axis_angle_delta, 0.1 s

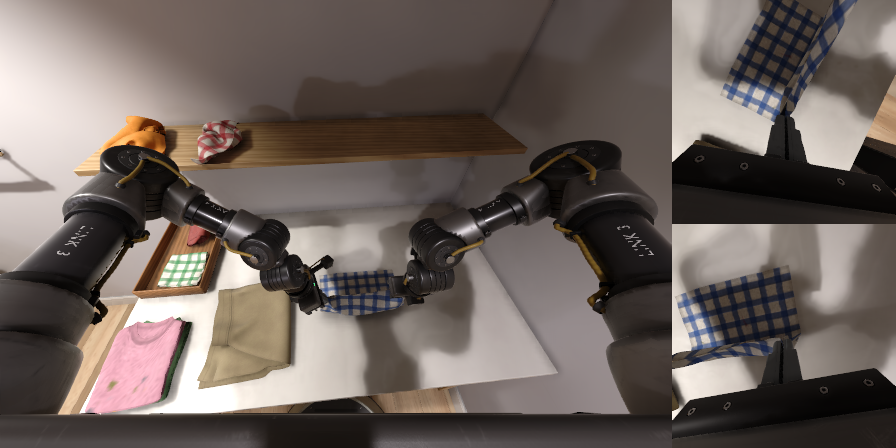R 417 -190 906, 26 2 -97, 9 -100 0, 2. L 401 37 905, 13 -37 -92, -94 -33 0, 2. Base. Head 0 48. Camera 129 0 1524, 67 0 -74, 0 -100 0

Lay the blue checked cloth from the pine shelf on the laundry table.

right position: 1.6 0.1 0.0; rotation: 0.32 -0.95 0.00 1.6; gripper: 0.3
left position: 1.6 0.0 0.0; rotation: -0.74 0.25 -0.62 0.5; gripper: 0.3
base: 0.0 0.0 0.0
head: -0.1 0.0
